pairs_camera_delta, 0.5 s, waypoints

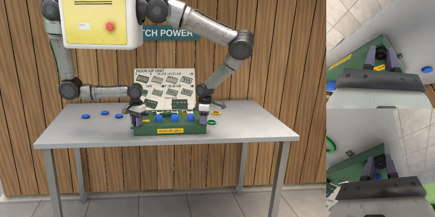R 217 66 1442, 0 94 33, -18 32 -93, 26. L -140 74 1418, 0 94 33, -78 -21 59, 26. Base. Camera 614, 0 -94 -33

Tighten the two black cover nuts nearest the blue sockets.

R: position x=-1 y=+0 z=+1 rotation rx=-0.2 ry=+59.6 rz=+20.6 grip=-26 | L: position x=+2 y=+0 z=+0 rotation rx=-0.1 ry=+59.5 rz=+20.7 grip=-26
